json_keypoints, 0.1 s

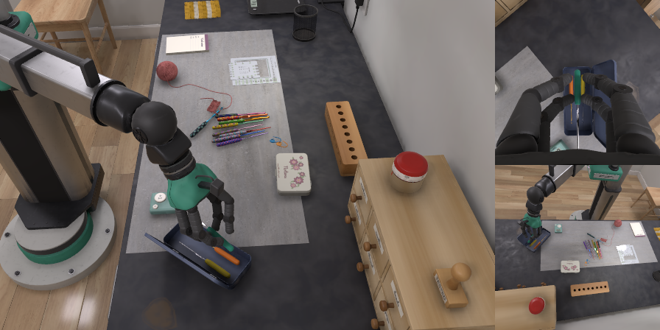R 597 747 123, 28 35 -90, 78 -62 1, 14, tips 18 -15 147, 18 16 147, -18 12 144, -18 -12 144. Camera 1056 800 801, -68 2 -73, 5 100 -3
{"arm": {"points": [563.1, 705.9, 230.2, 583.2, 758.0, 122.6, 610.3, 736.7, 122.9], "thumb": [18.4, -14.9, 146.5], "index": [18.4, 15.5, 146.8], "middle": [-18.4, 11.8, 144.3], "ring": [-18.4, -12.4, 144.3]}}

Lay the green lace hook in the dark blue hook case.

{"arm": {"points": [563.1, 705.9, 228.2, 583.4, 757.9, 120.6, 610.1, 736.9, 120.9], "thumb": [18.4, -15.0, 146.7], "index": [18.4, 15.2, 146.7], "middle": [-18.4, 7.9, 143.1], "ring": [-18.4, -8.2, 143.1]}}
